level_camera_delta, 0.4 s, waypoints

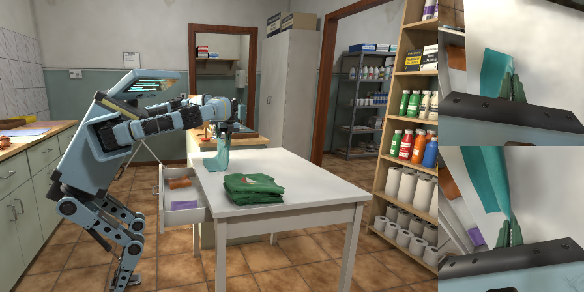R 50 322 1303, -3 100 -1, 97 3 23, 4. L -1 320 1525, -2 100 -1, 97 2 23, 4. Base. Camera 1291, 0 25 97, 100 -1 0

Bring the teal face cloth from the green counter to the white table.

R540550511501500497501 L541551510501501496501 B500500500
